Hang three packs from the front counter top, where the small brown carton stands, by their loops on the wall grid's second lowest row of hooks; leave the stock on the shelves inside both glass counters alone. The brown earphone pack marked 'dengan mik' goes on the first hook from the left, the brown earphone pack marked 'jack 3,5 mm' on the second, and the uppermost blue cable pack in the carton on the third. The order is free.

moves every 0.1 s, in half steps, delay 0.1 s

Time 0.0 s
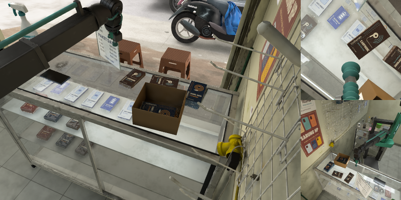C543 R465619468495595531580486558040e452577434

hold
R504500499501498497500
R510502499501494496500
R519504500501488491500
R526506502504482486500
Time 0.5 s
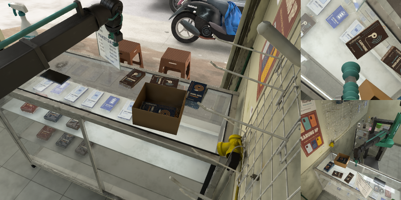C543 R466620468497595531577483561040e453578434

R534508502507474481500
R540510500507466475500
R547512502506458467500
R551514501504450461500
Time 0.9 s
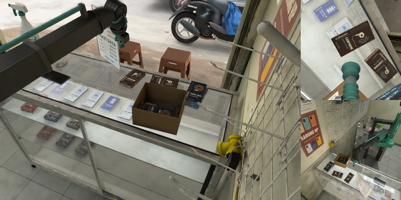C543 R475622468505593536557468576040e456580432

R551514501502444460500
R552516500501442458500
R551516501499442456500
R547514502494442456500
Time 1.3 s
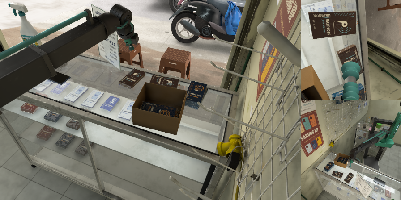C543 R485625469517589541512456589040e461585430

R544512501491442457500
R544514501489442457500
R544516501485440459500
R542516501483440459500
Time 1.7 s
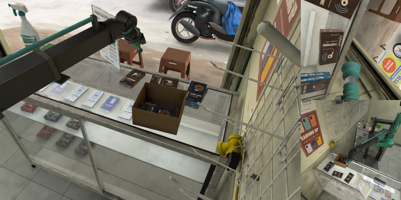C543 R494628469526586544463467587040e465589429

R540514502482442462500
R540514500480442464500
R540516502478440465500
R540518502477440465500
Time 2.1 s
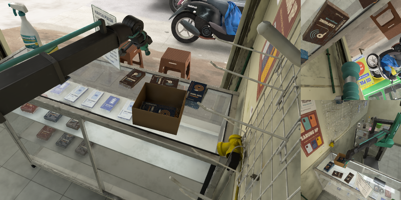C543 R503631469530585544425493566040e471592430

R540518500473440467500
R542518499471440469500
R540518500470440472500
R540520502471440474500
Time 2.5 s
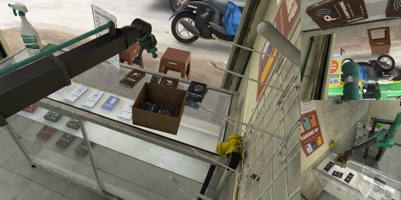C543 R511635469531586541406521528040e479595432

R540520502469438476500
R540522502468438479500
R540524500467436483500
R540528500466436486500
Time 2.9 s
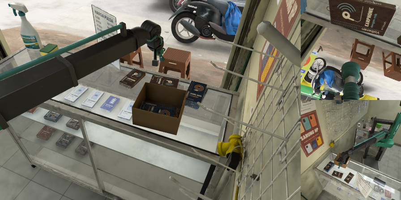C543 R519639470528590534409536479040e488597436

R540530500467436487500
R540534502467436489500
R540536502469436495500
R538540501468438499500
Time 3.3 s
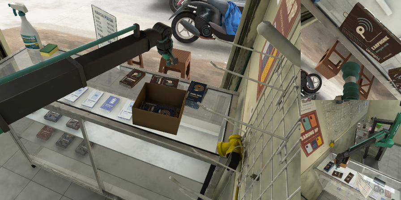C543 R527646470521595524431532435040e499601441

R534542500471442501500
R527544500475450501500
R519542500482460502500
R513538500486470502500
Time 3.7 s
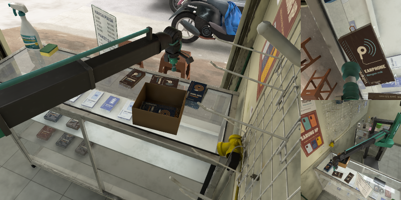C543 R533655470513598513460517410040e509607447

R506530500490482503500
R503524501
R500516500500498500500
R500508500
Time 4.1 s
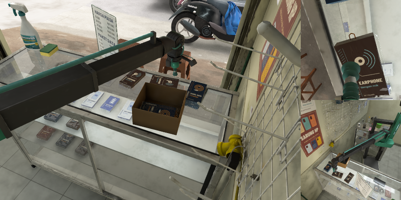C543 R534660470511599510468513406040e511612448

hold
hold
R496512499
R491524499
R491538499
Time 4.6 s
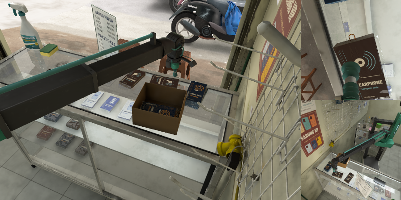C543 R534662470511599510468513406040e510614448

R494542500500502500460
R496536499
R497528499
R500522500
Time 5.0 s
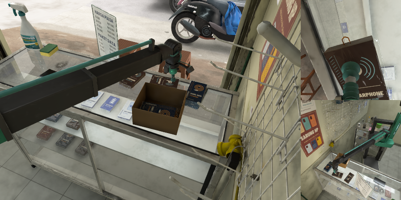C543 R533670470511599510467513407040e509621448

R500516500
R500508500
hold
hold
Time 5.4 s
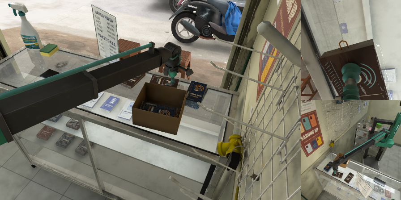C543 R533672470511599510467513407000e509623448

hold
R500504500500500500500
hold
hold
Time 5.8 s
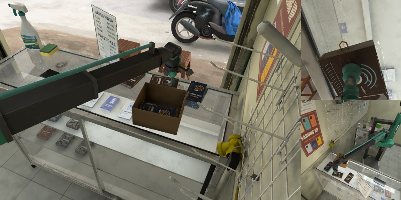C543 R533672470511599510467513407000e510623448

R500490500
R500476500
R500458500
R500444500
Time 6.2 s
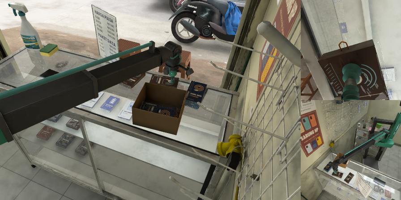C543 R533669470511599510467513407000e509619448

R499430496503500495500
R494416489505502490500
R489406478507504483500
R487398466510504478500
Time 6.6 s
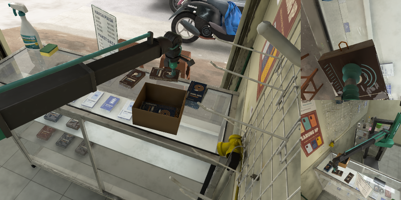C543 R532654468516598512467517407000e505605444

R484398457511504474500
R481398447512504471500
R478404442510504472500
R476406436510506472500
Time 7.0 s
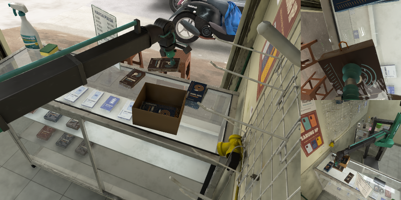C543 R529633459534592519468530410000e493589431

R474408431509506474500
R475412428507506475500
R475414426505508475500
R473418422501508477500
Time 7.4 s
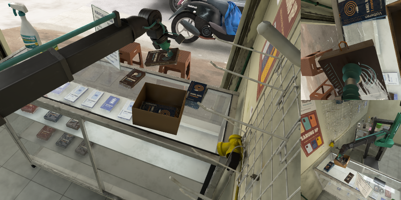C543 R524615445551583522471541413000e479577415

R475420420497510478500
R475420415493510479500
R478424417490512482500
R480424416486512481500
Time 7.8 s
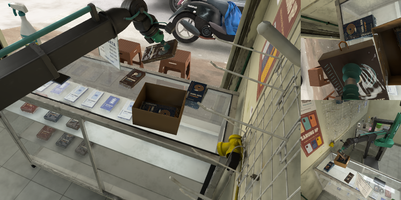C543 R518598428564575516472543414000e468566402

R481426414482514483500
R483424411479516481500
R486426410478516482500
R491426411473516481500
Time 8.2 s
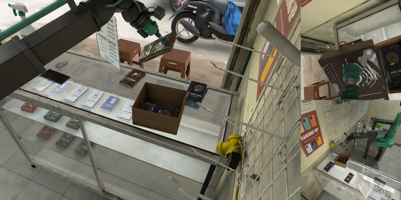C543 R515582410574567500468536412000e460556393

R501428411473516481500
R512430410471518482500
R524438417474516483500
R535448426476514484500
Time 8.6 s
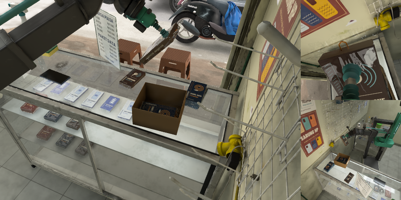C543 R515568392581555480461523411000e459549386

R545464442481510487500
R550476453484510490500
R547488464489506493500
R540496475492504496500
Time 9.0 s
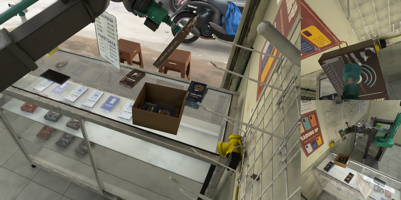C543 R525561380583545467456515411000e467548382

R530500482
R520502490
R509502495
hold
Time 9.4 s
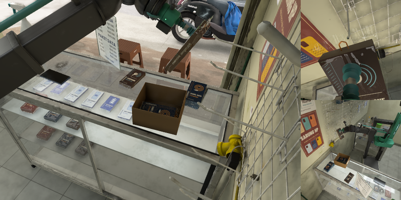C543 R530561377583543465455514412000e471548380

hold
hold
R507504496
R513508489499498498500
R517512488
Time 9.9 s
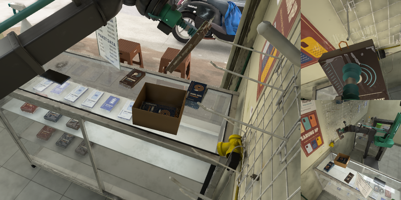C543 R531561376583543465456514411000e472549379

R513512489
R512508492
R511506494499500498500
R511508494498500492500
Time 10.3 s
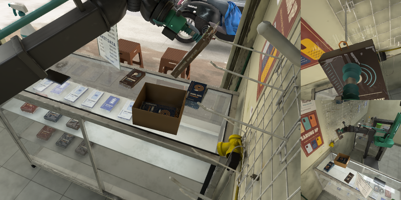C543 R534563374584543466456514411000e474551378

R511510494493500485500
R513512494490500482500
R515512493490500480500
R516510491489500478500
